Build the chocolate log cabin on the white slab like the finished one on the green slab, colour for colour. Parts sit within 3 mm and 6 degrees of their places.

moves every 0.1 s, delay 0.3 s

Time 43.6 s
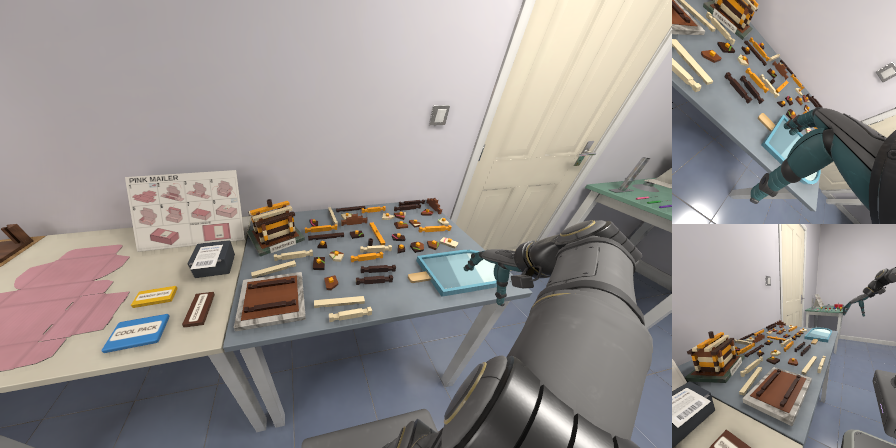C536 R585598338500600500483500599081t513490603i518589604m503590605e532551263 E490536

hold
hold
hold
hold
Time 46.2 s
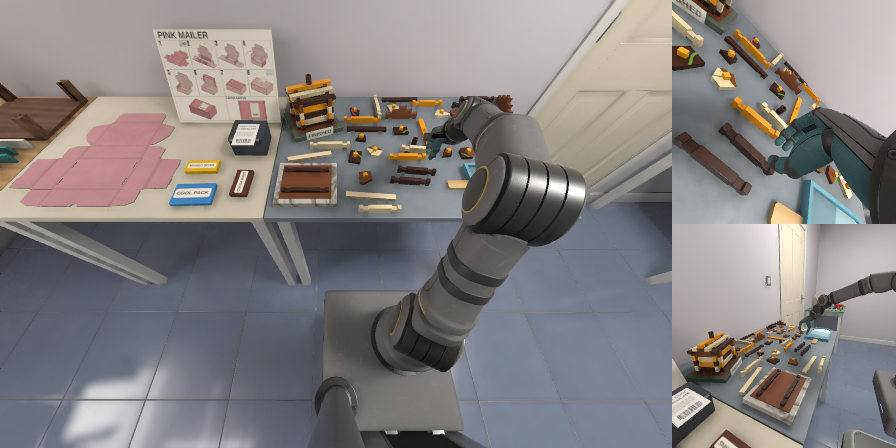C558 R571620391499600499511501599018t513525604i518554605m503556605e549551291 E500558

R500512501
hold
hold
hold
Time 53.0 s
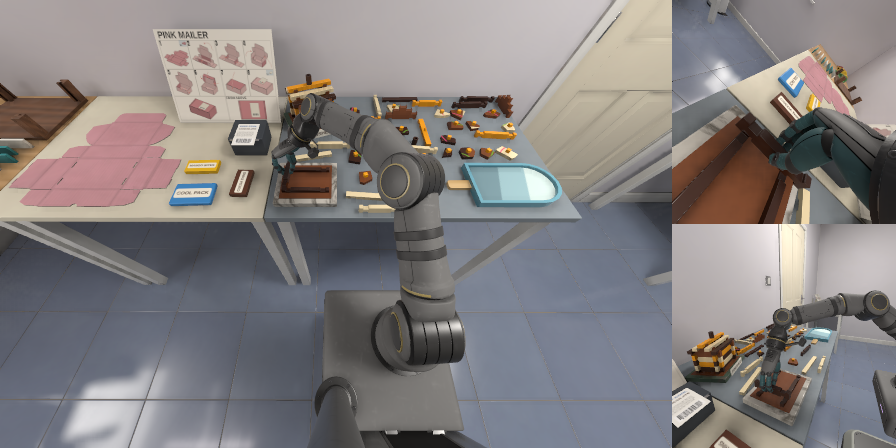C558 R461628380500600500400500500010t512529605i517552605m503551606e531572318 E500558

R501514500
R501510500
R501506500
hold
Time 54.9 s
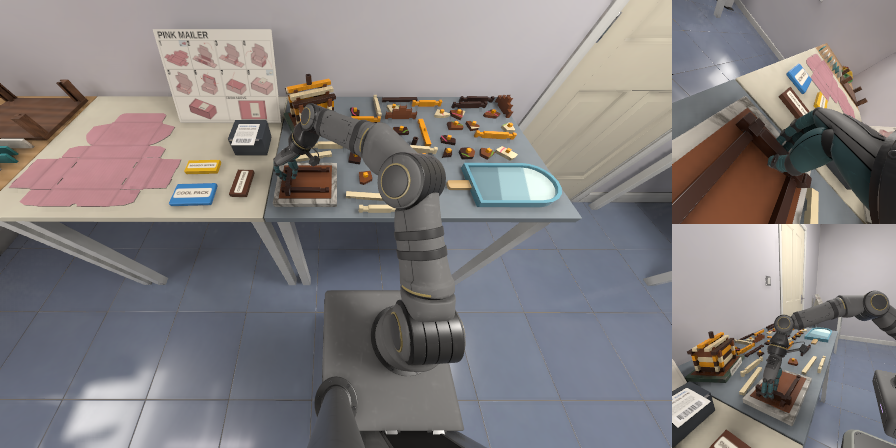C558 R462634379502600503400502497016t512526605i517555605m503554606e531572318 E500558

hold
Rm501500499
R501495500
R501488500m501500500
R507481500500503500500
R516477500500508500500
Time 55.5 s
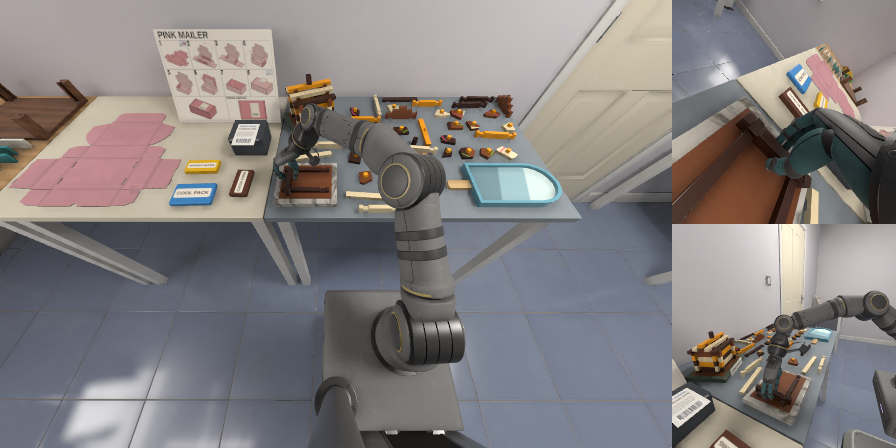C558 R462634379502600503400502497023t513522605i517557605m503557605e531572318 E500558

R529479501500513500500
R539485502499518500500
R545492502499521500500
R546496502499522501500
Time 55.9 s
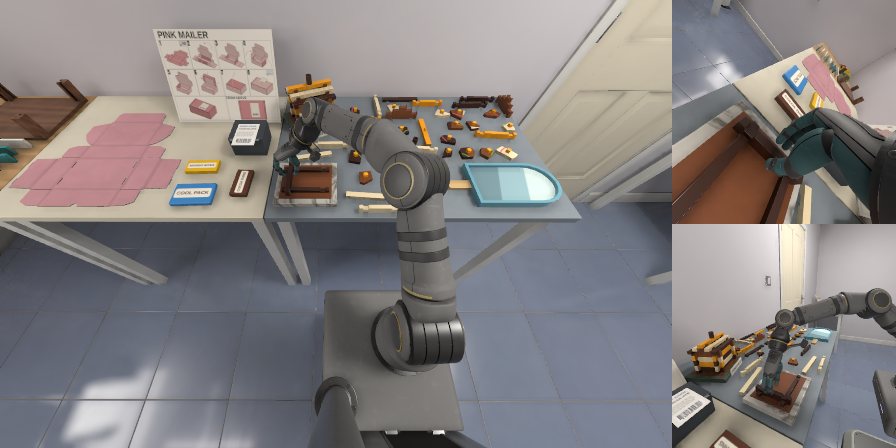C558 R464628379503600503400503501023t513522605i517557605m504557605e532569316 E500558

R547498501500523501500
R547499501500523500500
R547500501499523500500
R547500502499522500500
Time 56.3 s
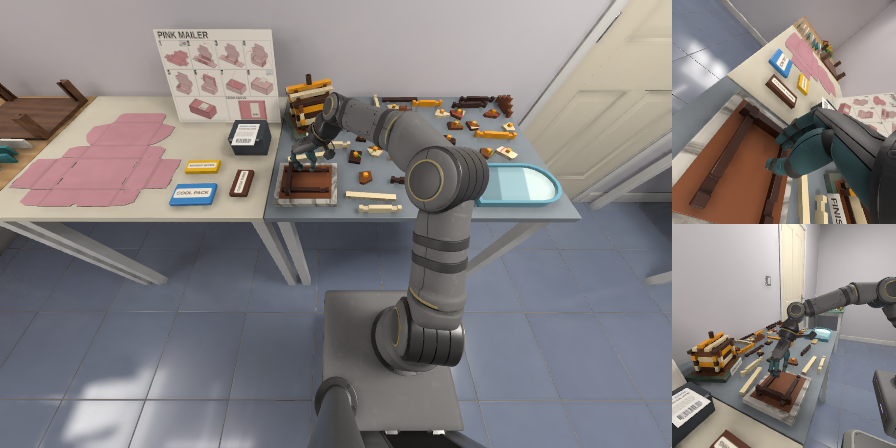C558 R478624380503600502403502525023t513522605i517557605m504557605e539560308 E500558

R547500502499522500500
R547499502500522500500
R546499502500522500500
R546499502500522501500
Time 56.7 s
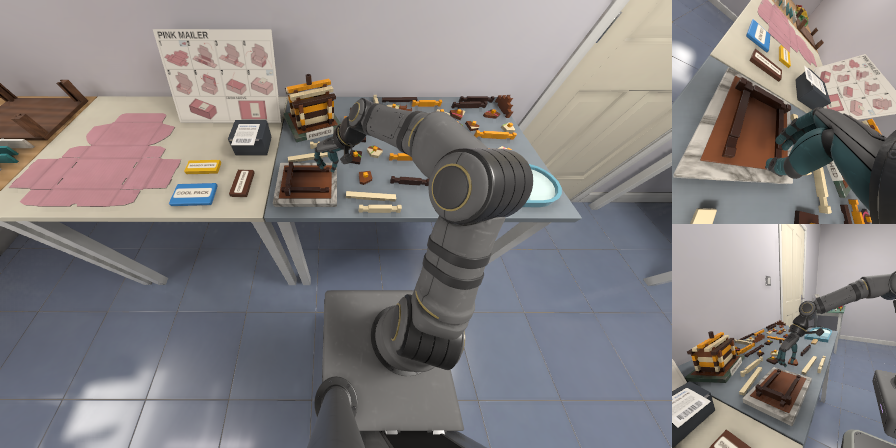C558 R495624380502600501414502551023t513522605i517557605m504557605e544554299 E500558

R546500502500523501500
R547499502500523500500
R547499502500523500500
R547499501500522500500
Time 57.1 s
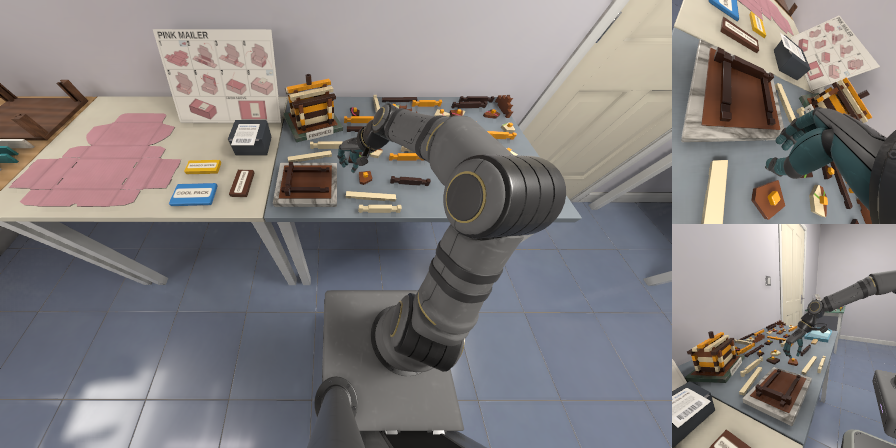C558 R511624381502600500431501572023t513522605i517557605m504557605e545551292 E500558

R547500501500522500500
R547500502500522500500
R546500502500522500500
R546500502500523500500
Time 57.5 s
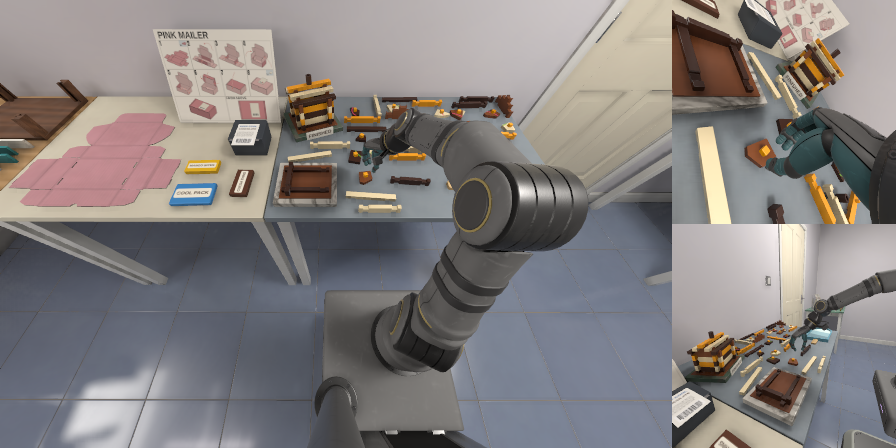C558 R528624382501600500454501589023t513522605i517557605m504557605e545549287 E500558

R546500501500522500500
R545500501501522500500
R540505502501519500500
R531513501500515500500
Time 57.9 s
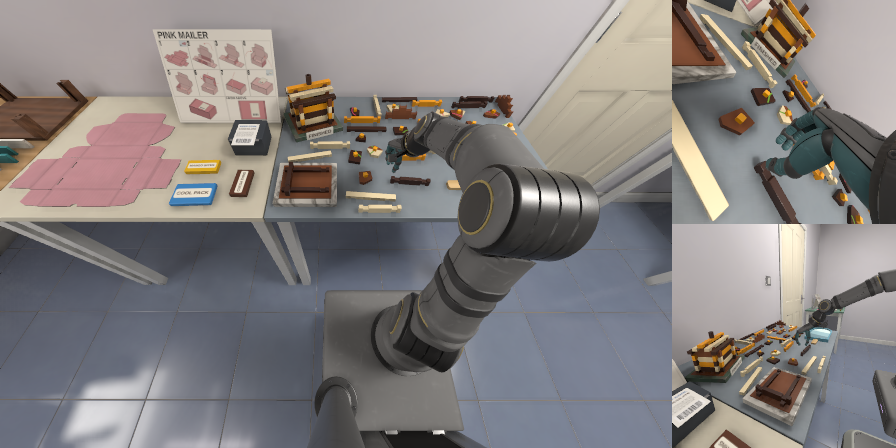C558 R544624382501600499481501598023t513522605i517557605m504557605e545548285 E500558

R520520501500510500500
R510521500
R503516500
hold
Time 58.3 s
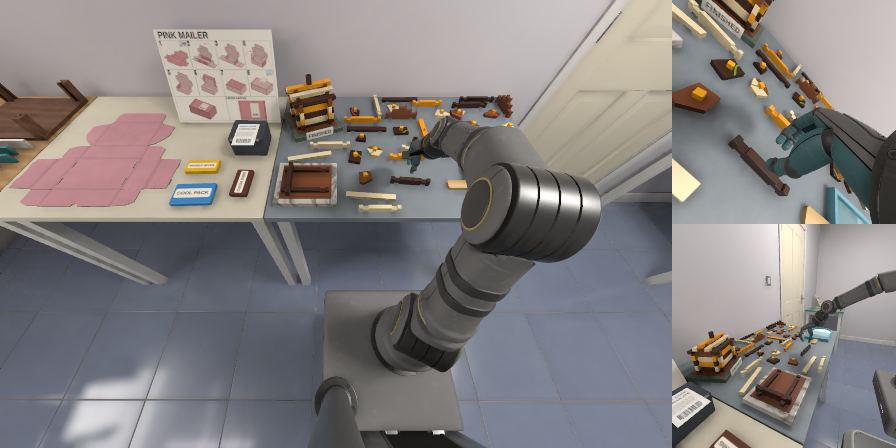C558 R559626383500600500505500600023t513522605i517557605m504557605e546548286 E500558

hold
R500500501
hold
hold
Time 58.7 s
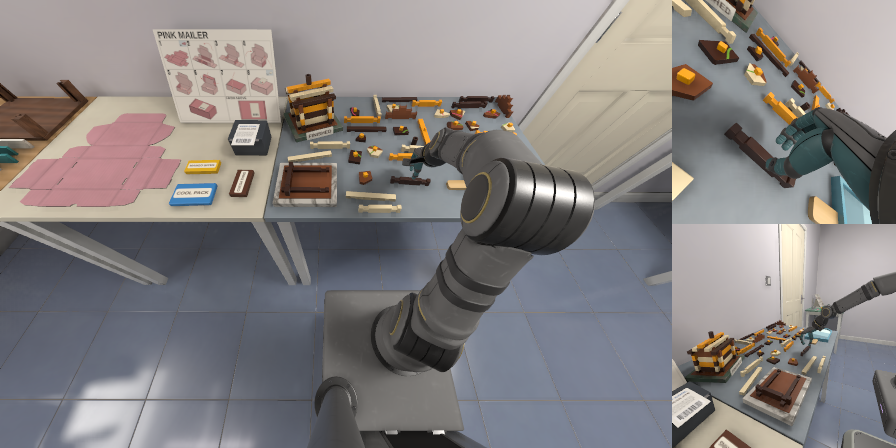C558 R561632383500600500509500600023t513522605i517557605m504557605e547549288 E500558

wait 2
R500506500
R500512500
R500518501
R500519501t500505499i501498500m500497500
R500516500t500507499i501496500m500495500
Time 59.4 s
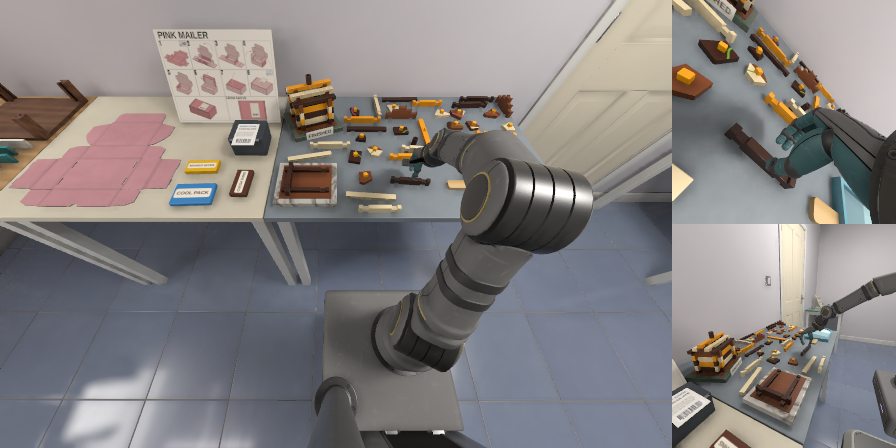C558 R561632383500600500509500600023t513522605i517557605m504557605e547549288 E500558

R500510500t500506500i500496500m500495500
Rt500504500i500496500m500495500
Rt500504500i500496500m500495500
Rt500499500i500495500m499500500
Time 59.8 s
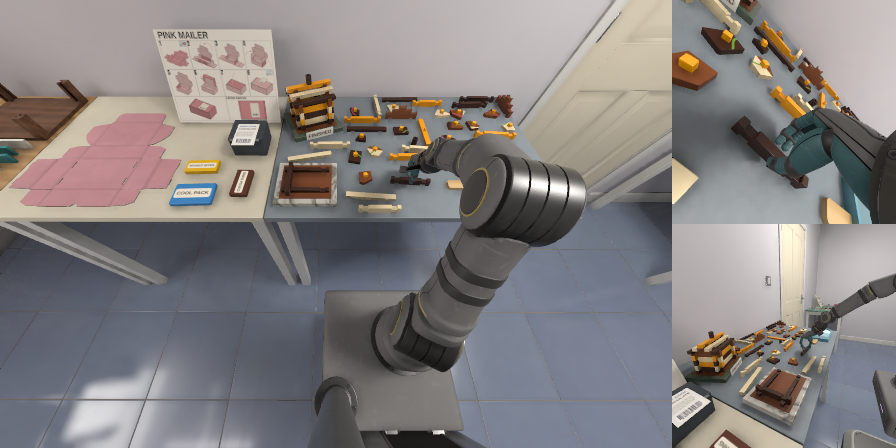C558 R561639383500600500509500600017t513525604i518555605m504555605e548551291 E500558

Rt500503499i500499500m500499499
Rt501507498i500498499m500498499
Rt501511497i499497498m500497499
Rt501509497
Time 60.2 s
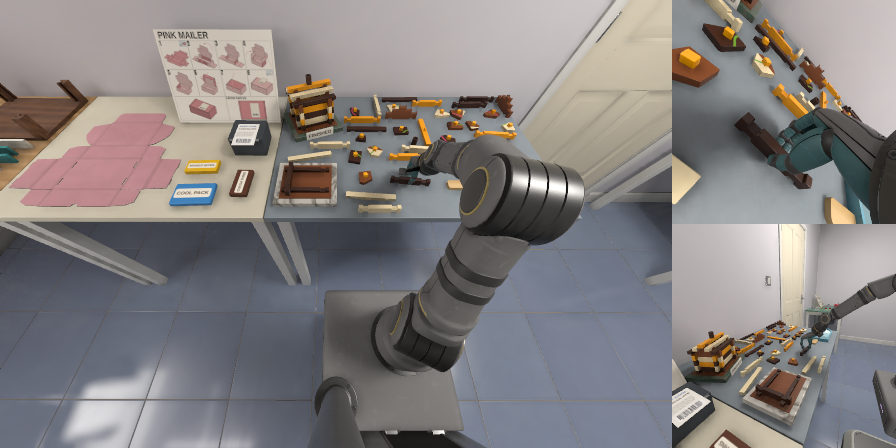C558 R561640383500600500509500600011t513527605i518551606m504551606e549551292 E500558

Ri500495499m500496499
hold
hold
Rt500508498
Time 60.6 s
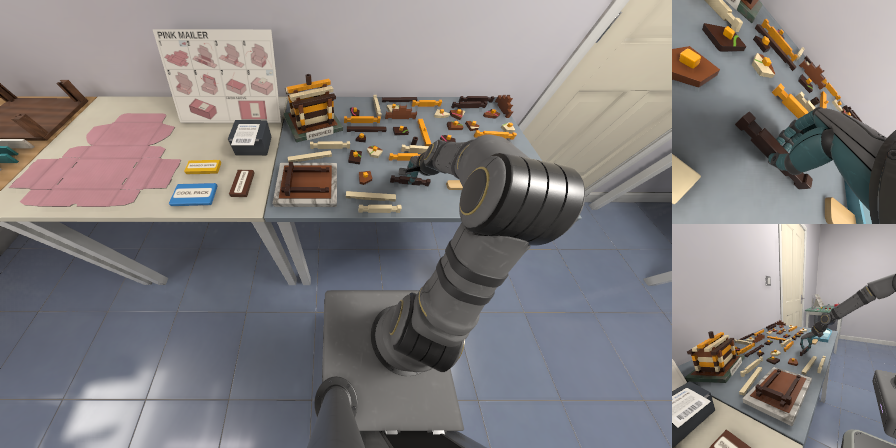C558 R561640383500600500509500600010t513529604i517552605m503551606e549551292 E500558

R500501501
hold
hold
hold
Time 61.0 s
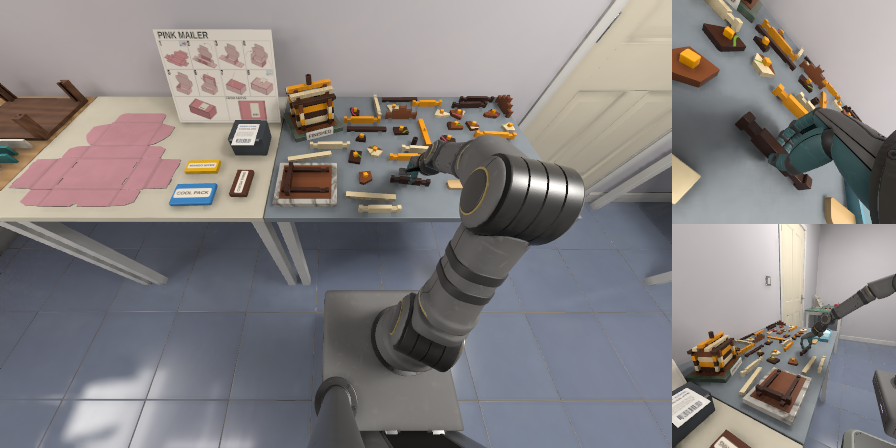C558 R561640383500600500509500600010t513528604i518551606m503551606e549551292 E500558

R500493500
R500485500
R498473500500498500500
R493466500500495500500
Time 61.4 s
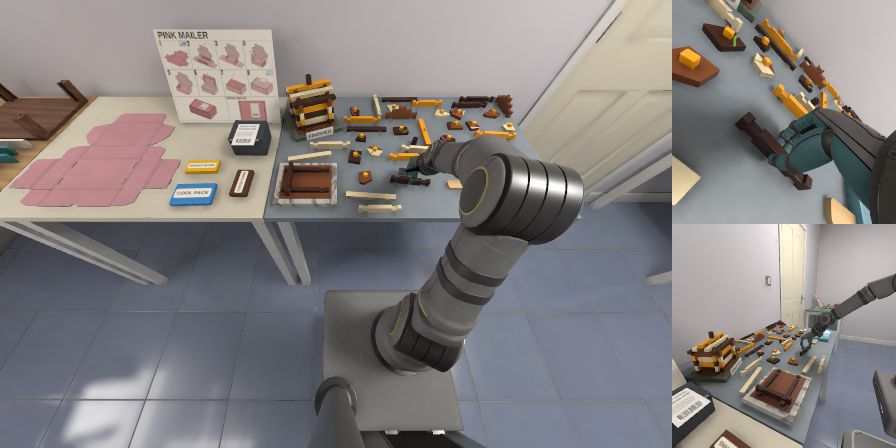C558 R561640383500600500509500600010t513528604i518551605m503550606e549551292 E500558

R484469500500489500500
R476477499500484500500
R470487499500480500500
R468492499500478500500
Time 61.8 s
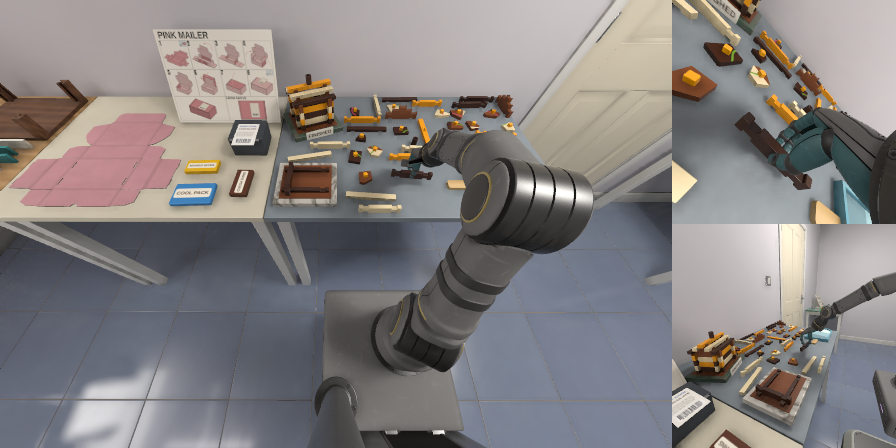C558 R559630383500600500505500600010t513528604i518551606m503550606e547549288 E500558

R468496499500477500500
R469497499500478501500
R468497499500478501500
R468497499500478501500
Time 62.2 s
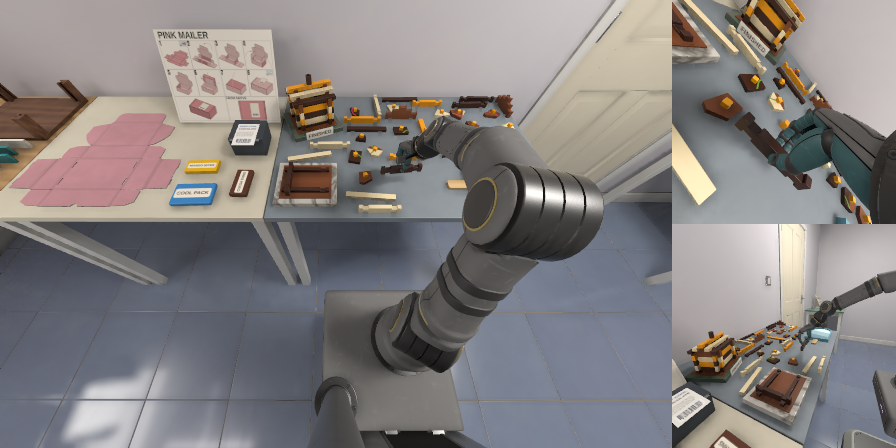C558 R549626382501600500481500598010t513528604i518551606m503550606e547548286 E500558

R468497499499478500500
R468497499499478500500
R468496499500478500500
R468496499500478501500
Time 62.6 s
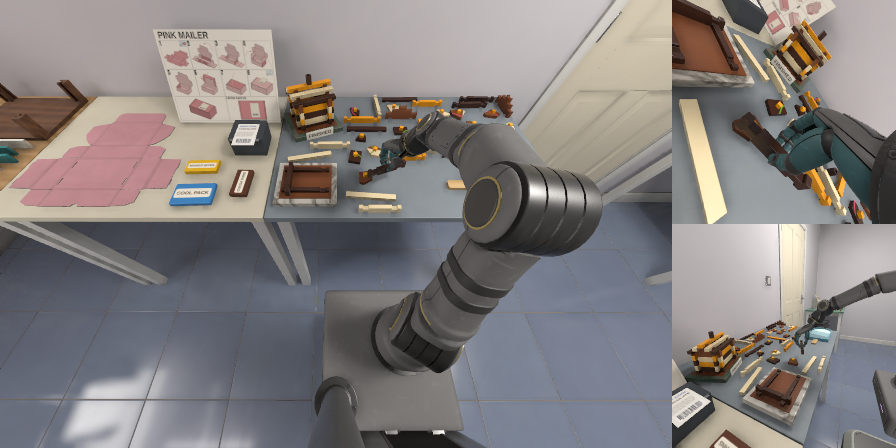C558 R537625382500600500455500589010t513528604i518551606m503550606e548549287 E500558

R469497499500478501500
R468497499500478500500
R468497499500478500500e506508515
R468497499500478500500
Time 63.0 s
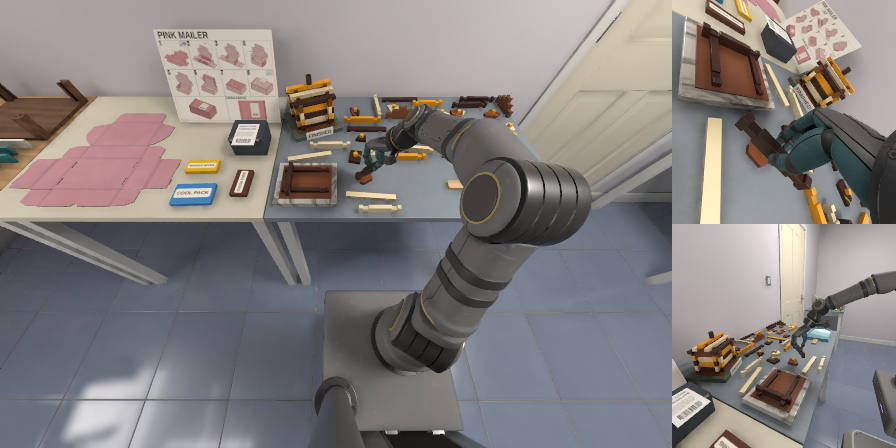C558 R526623381500600500432500574010t513528604i518551606m503550606e549550290 E500558

R469496499500478501500
R469496499500478501500
R468496499500478500500
R468497499500478500500
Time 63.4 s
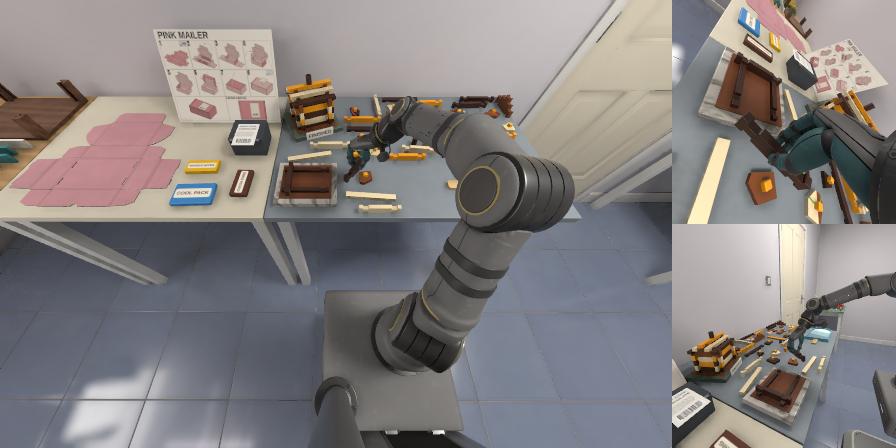C558 R514623381500600500415500552010t513528604i518551606m503550606e550553295 E500558

R468497499500478500500
R469497499500478500500
R469498499500478500500
R471501498500480501500
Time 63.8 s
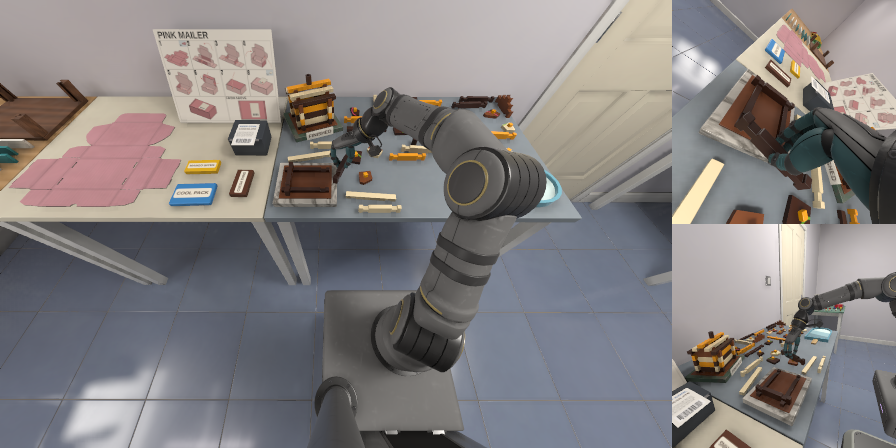C558 R503621380500600500404500527010t513528604i518551606m503550606e550557302 E500558

R477510499500484501500
R485518499500490500500
R493520500500495500500
R498516500
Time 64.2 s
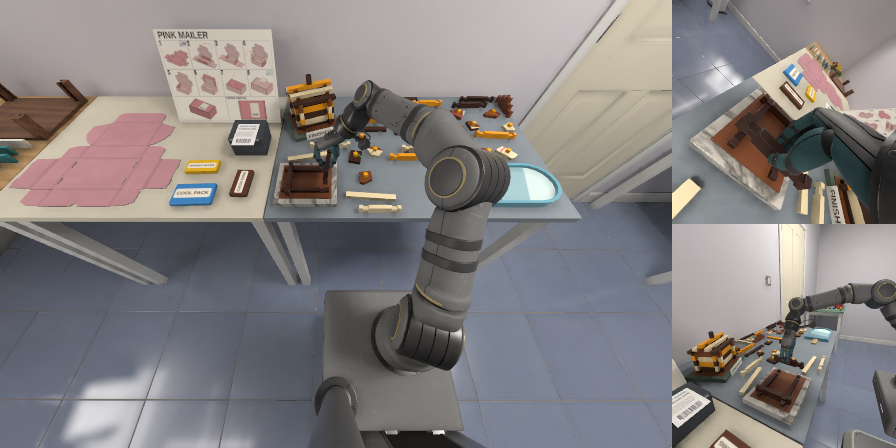C558 R492621380500600500400500501010t513528604i518551606m503550606e547563310 E500558

R500510500
R501506500
R501503500
hold
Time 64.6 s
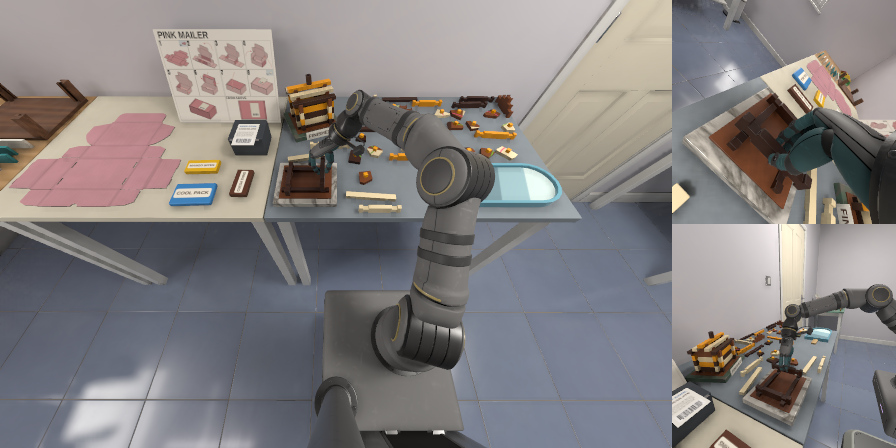C558 R489628380500600500400500494010t513528604i518551606m503550606e546567314 E500558

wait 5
R500501499
R501504498
R501507498501500501500
R501509499
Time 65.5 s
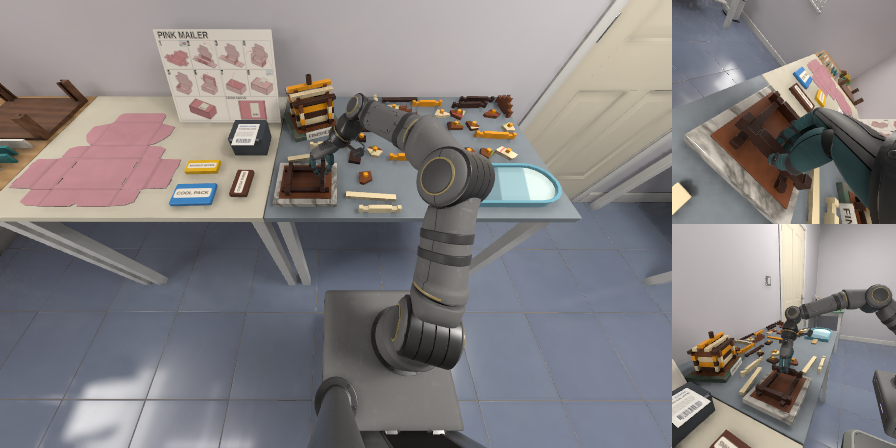C558 R489629380500600500400500494010t513528604i518551606m503550606e546567314 E500558

R500509500
R501509500
hold
R501502500
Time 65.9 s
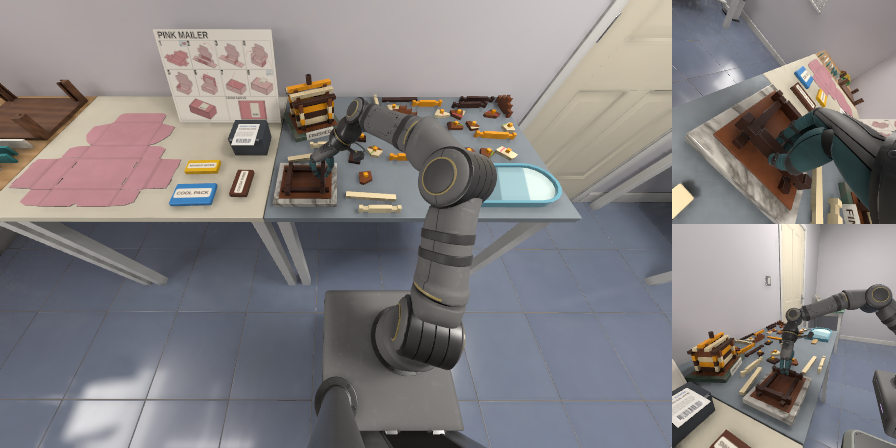C558 R489631379499600501400499494010t513528604i518551606m503550606e546567314 E500558

Rt499507498i499495498m500496498
hold
hold
hold
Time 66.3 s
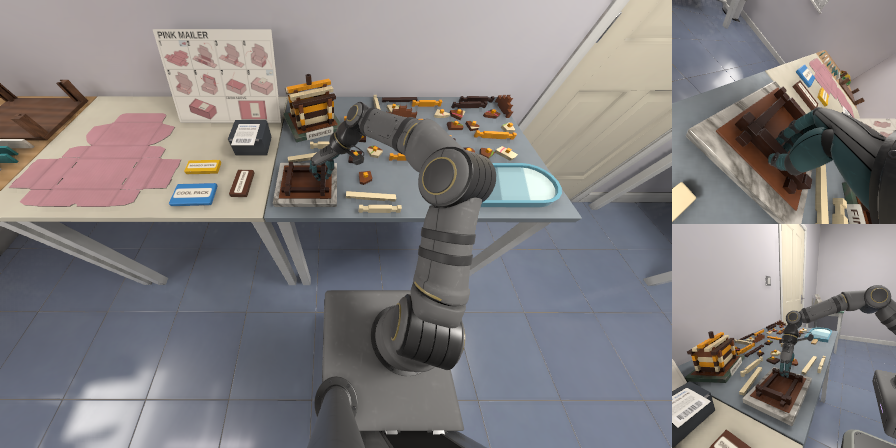C558 R489634379499600501400499495010t513528604i518551606m503550606e547568315 E500558

hold
Rt500504499i500498499m500498499
Rt501500500i501500500m500499500
Rt500499500i500501500m500501500
Rt500498500i500502500m500502500
Rt500498500i499502500m500503500
Rt500497500i500503500m500503500
Rt500496500i500503500m500505500
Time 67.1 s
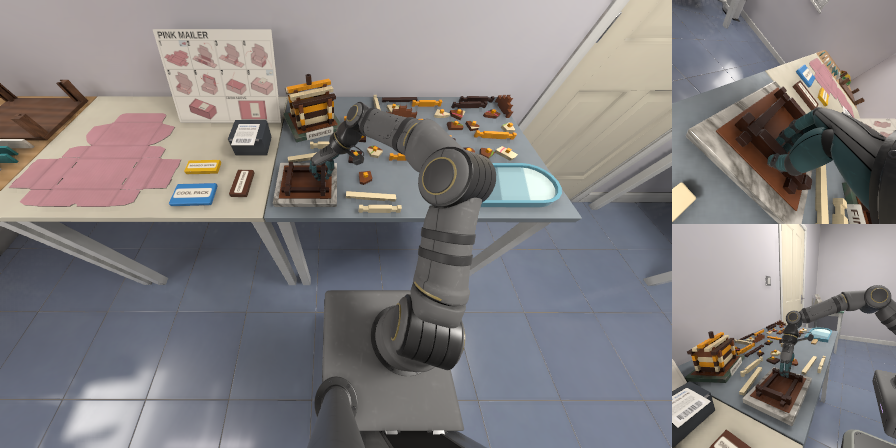C558 R489634379499600501400499494013t513526605i518552605m503551606e547568315 E500558

Rt500497500i500503500
Ri500502500
hold
hold
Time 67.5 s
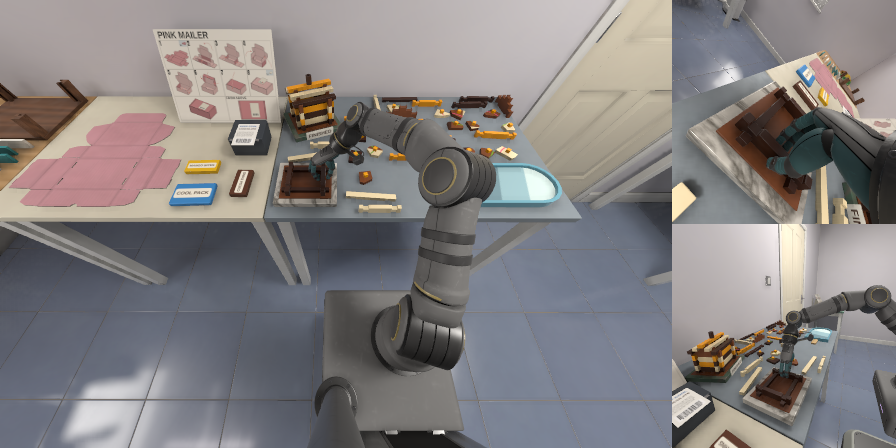C558 R489634379499600501400499494020t512523605i517555605m503556606e547568315 E500558

hold
R500497500
R500493500
R500489500
R501486500
R501488500
hold
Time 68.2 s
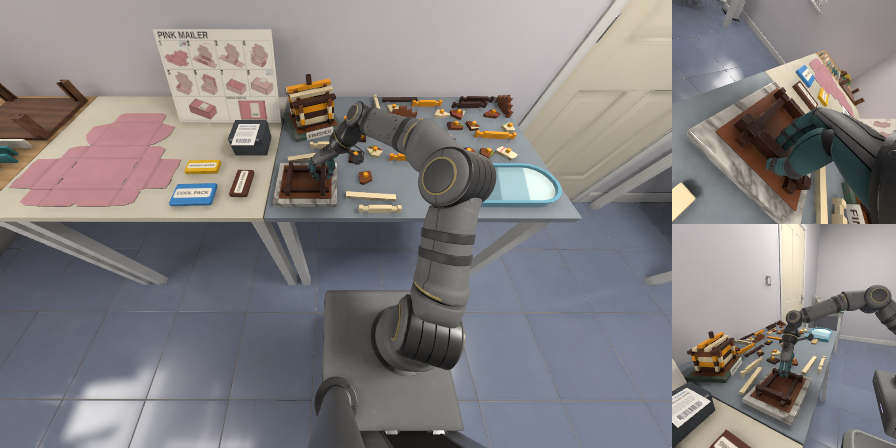C558 R489633379499600501400499494022t512522605i517556605m503557606e547567314 E500558

hold
hold
R500499500
R501496500e499497500
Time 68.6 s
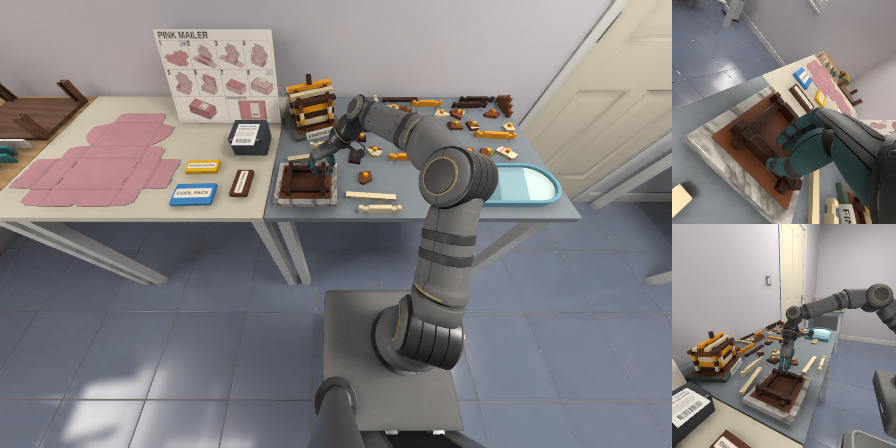C558 R489629379499600501400499495022t512522605i517556605m503557606e546566313 E500558

R501490500e499492500
R501484500e500485500
R500477500e500479500
R500471500e500475500
R500470500e499474500
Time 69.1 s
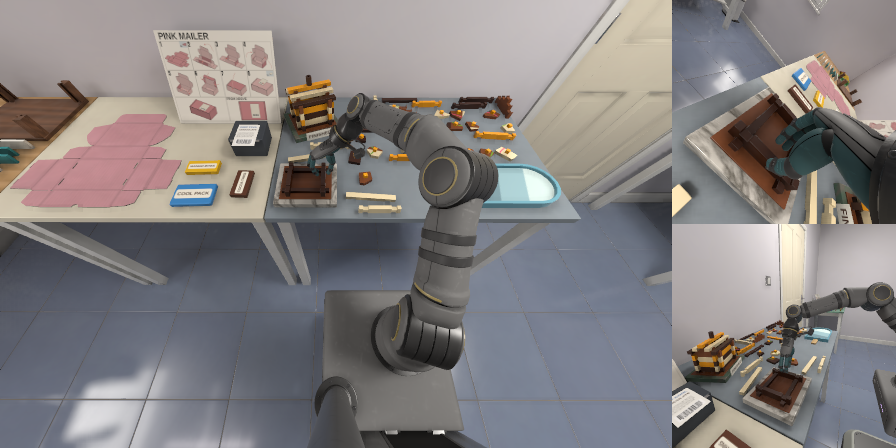C558 R489628379499600501400499495022t512522605i517556605m503557606e546567313 E500558

R501472500e499475500
R501475500e500476500
R501477500e500477501
R500476500e500476501
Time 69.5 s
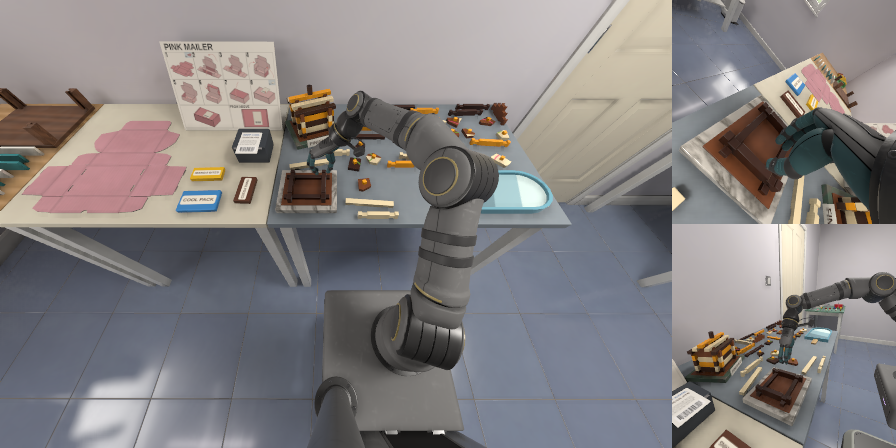C558 R489627379499600501400499494022t512522605i517556605m503557606e546567313 E500558

R501475500e500475500
R501474500e500475500
R501476500e500476500
R500477500e500476501
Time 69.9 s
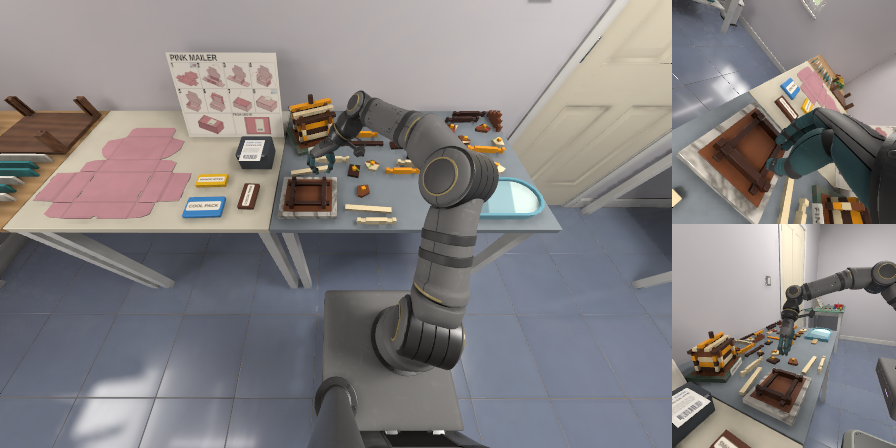C558 R489627379499600501400499494022t512522605i517556605m503557606e546567313 E500558

R500475500e500475501
R500474500e500474500
R501473500e500474500
R501474500e500475500
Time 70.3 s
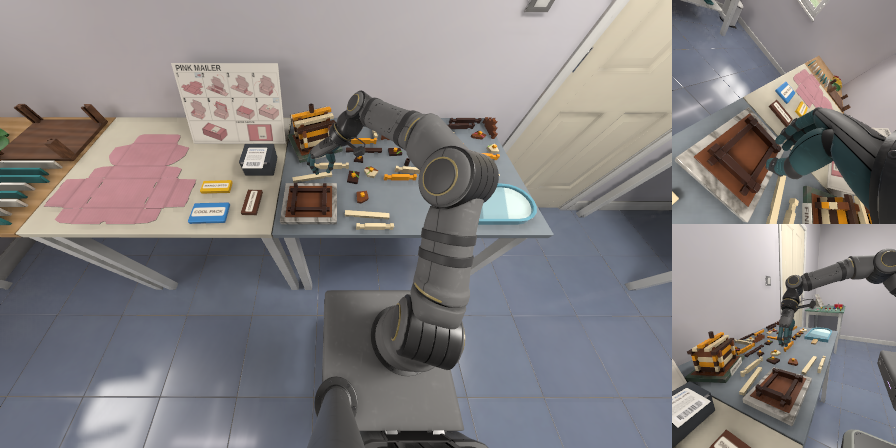C558 R489627379499600501400499494022t512522605i517556605m503557606e546567313 E500558

R501476500e500476500
R501480500e500477501
R501486500e500481502
hold
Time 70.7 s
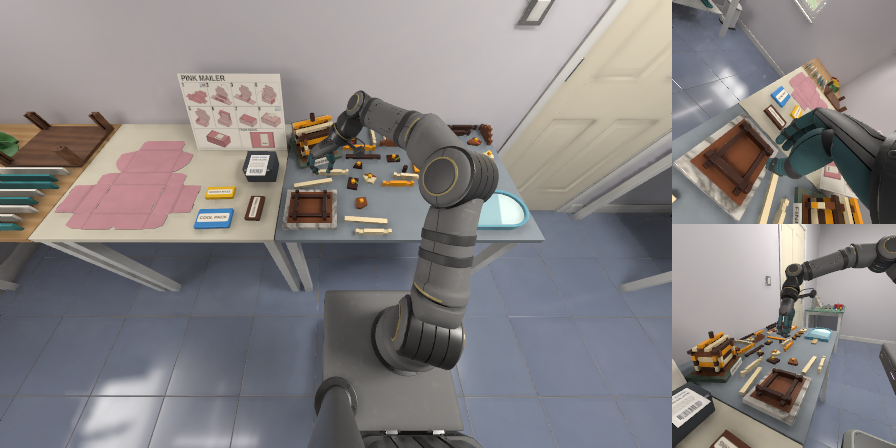C558 R489627379499600501400499494022t512522605i517556605m503557606e546567313 E500558

hold
hold
hold
hold
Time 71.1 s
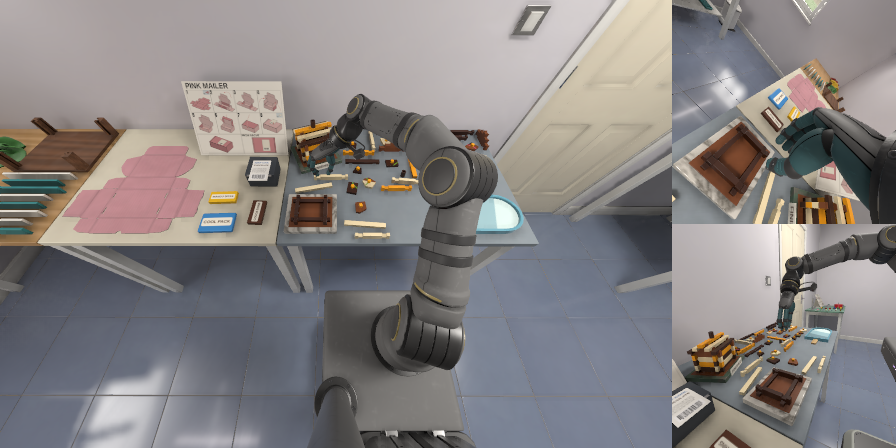C558 R489629379499600501400499494022t512522605i517556605m503557606e546566314 E500558

hold
B506499500
B515496500
B526493500
B535491499
B544489499
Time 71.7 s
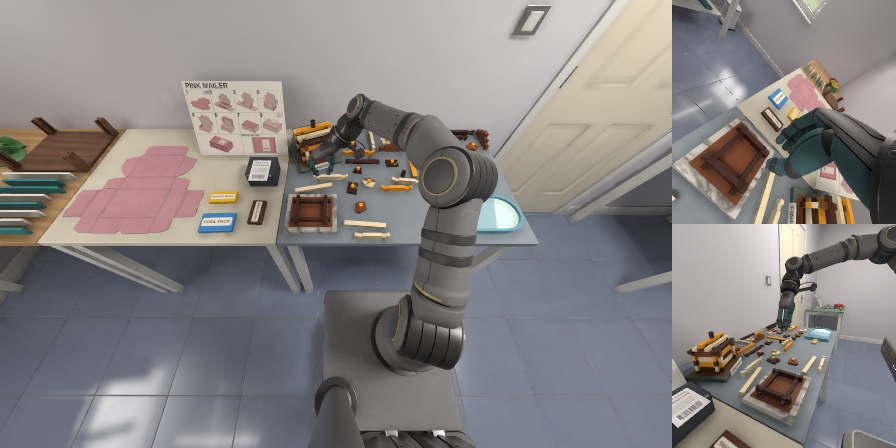C558 R489629380499600501400499494022t512522605i517556605m503557606e546566314 E500558

B552486499
B559484500
B563484499
B566483499
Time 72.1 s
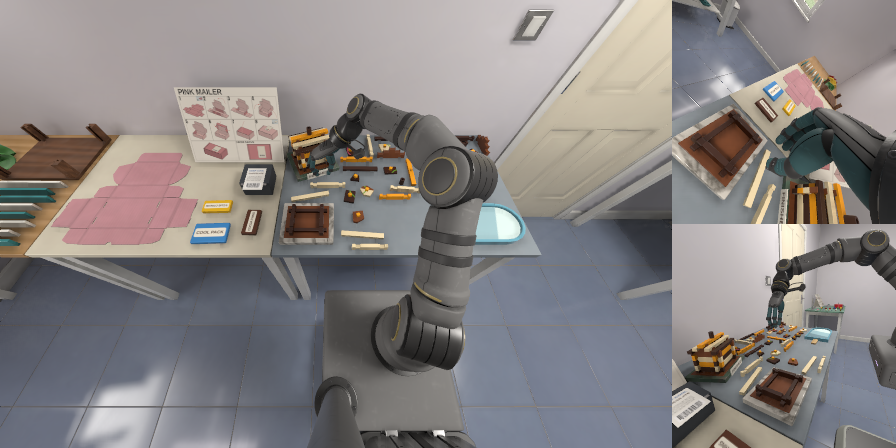C558 R489629380499600501400499494022t512522605i517556605m503557606e546566314 E500558

B568482499
B568482499
B566483499
B563484499
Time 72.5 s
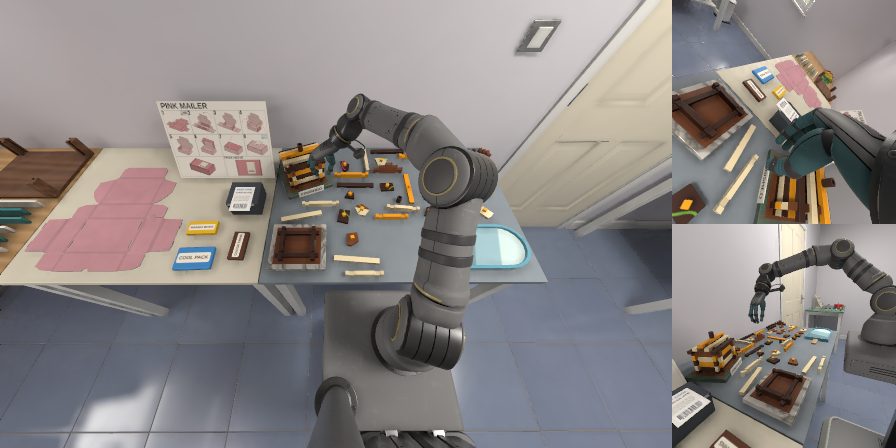C558 R489629379499600501400499494022t512522605i517556605m503557606e546566314 E500558

B558485500
B552487500
B544489499
B535491499
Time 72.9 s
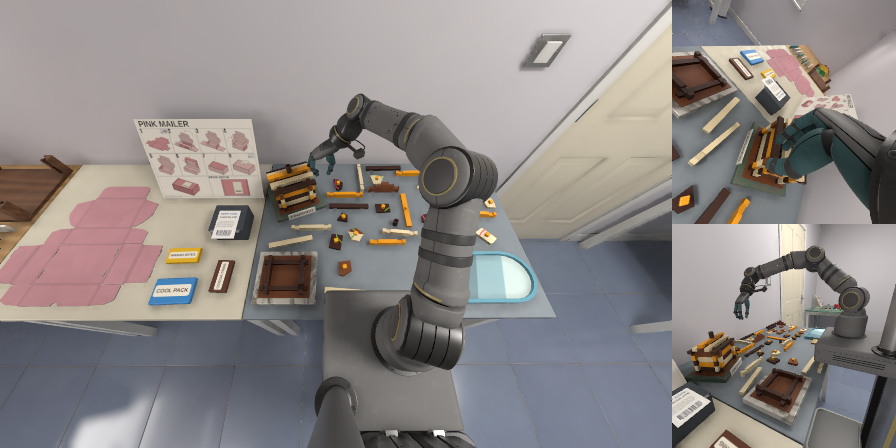C558 R489629379499600501400499494022t512522605i517556605m503557606e546566313 E500558

B525493500
B515496500
R500498498
hold
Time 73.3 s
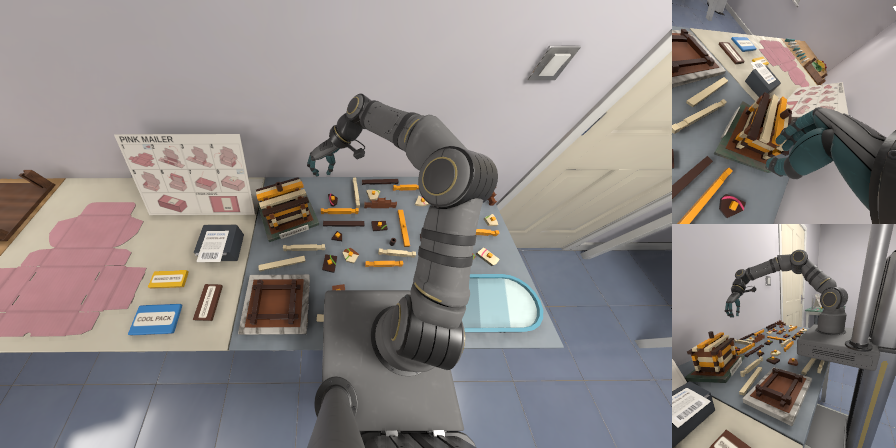C558 R489629379499600500400499494022t512522605i517556605m503557606e546566313 E500558

hold
hold
hold
R503503495500504500500
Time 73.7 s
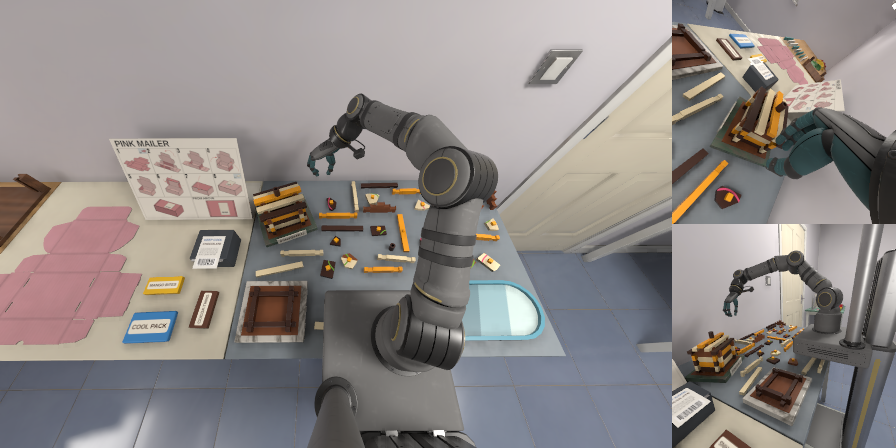C558 R489629379499600501400499494022t512522605i517556605m503557606e546566313 E500558

R505506489500508500500
R506508485500511500500
R506509483500512500500
R506512480500515500500
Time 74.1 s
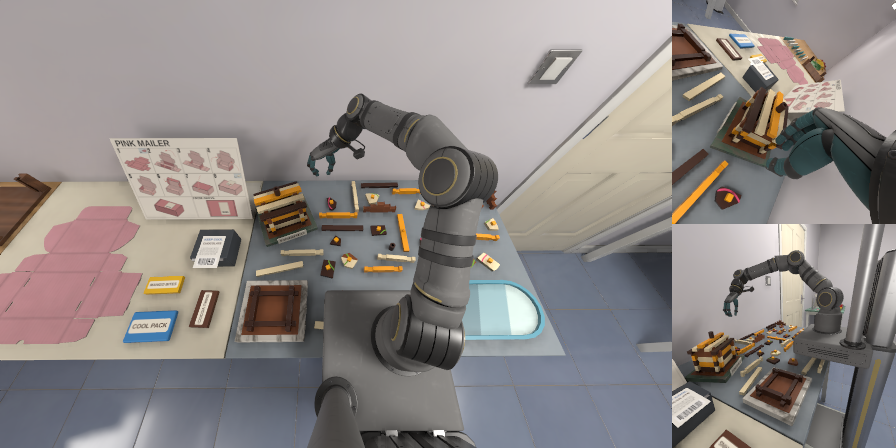C558 R489629379499600501400499496022t512522605i517556605m503557606e546566313 E500558

R506515476500519500500
R505517473500521500500
R504518473499522500500
R503519474499522500500
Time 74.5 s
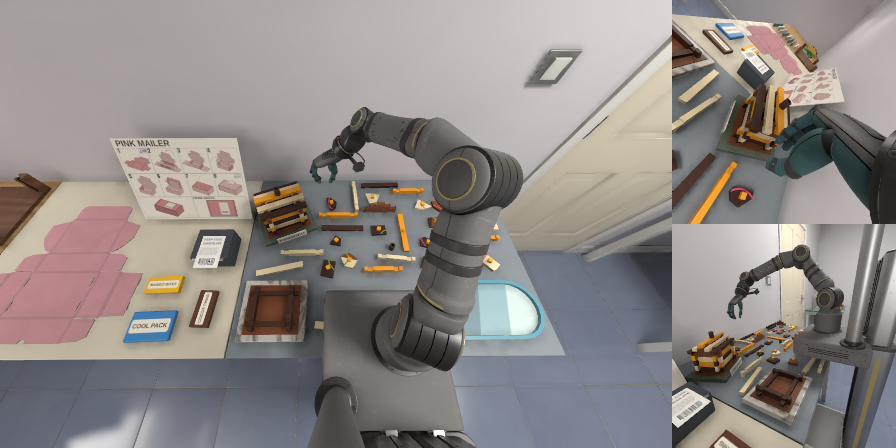C558 R491632373499600501401499511022t512522605i517556605m503557606e548560306 E500558

R501519475499523500500
R499519476500523500500
R496518476500522500500
R495519478500522500500
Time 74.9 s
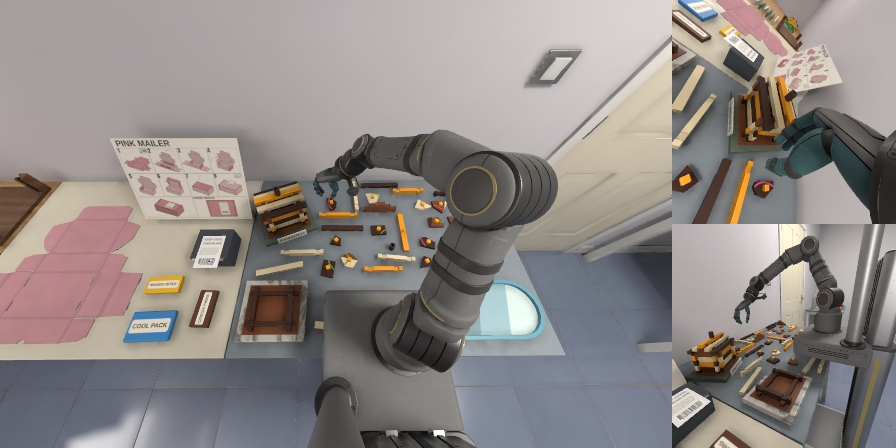C558 R492639364499600501407499537022t512522605i517556605m503557606e548553296 E500558

R493518478500522500500
R491519480499523500500
R488518480499522500500
R486518482500522500500
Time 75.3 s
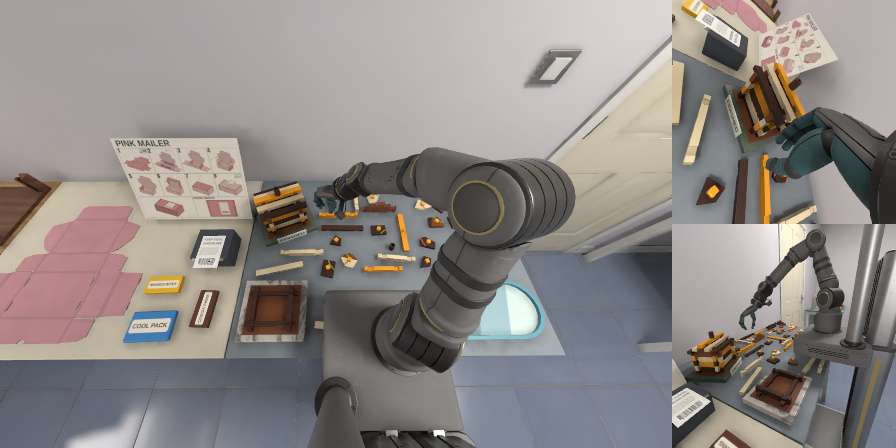C558 R491646355500600501421499561022t512522605i517556605m503557606e544549289 E500558

R484518483500522500500
R482518484500523500500
R481519483500523500500
R479519484500522499500
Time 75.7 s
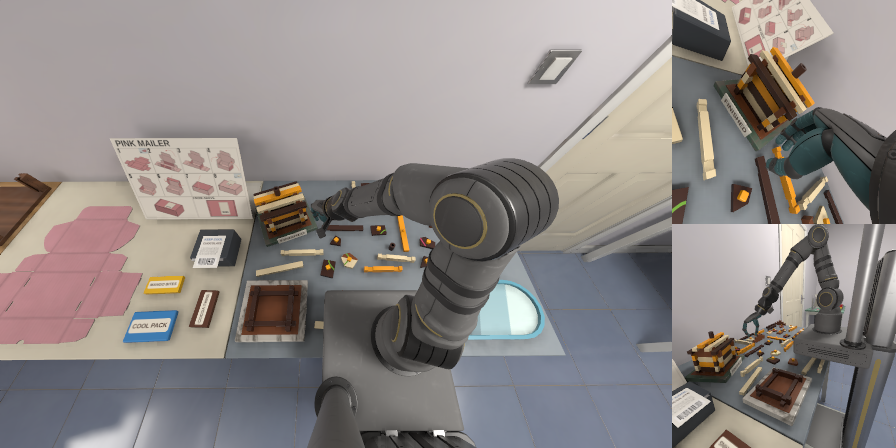C558 R487653348500600500441500581022t512522605i517556605m503557606e537548286 E500558

R477519485500522500500
R475519487499522500500
R475520488500521500500
R479524490500516500500
